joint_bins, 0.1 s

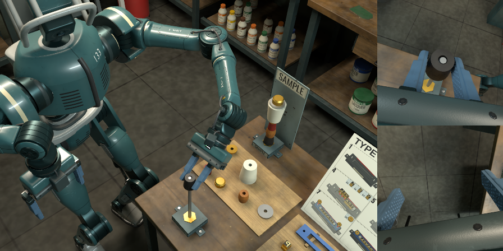R joints -18 127 37 109 -52 91 -143, 375 -301 327, 0 0 -100, 0 100 0, 110. L joints 96 26 -96 74 -42 56 -59, 542 -23 224, -5 -77 -63, -100 6 1, 33. Torso joints 380. Base. Camera 930 -503 1168, -41 50 -76, 77 63 0

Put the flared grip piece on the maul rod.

128 128 128 128 128 128 128 255 120 127 127 127 125 124 123 0 128 128 128 128
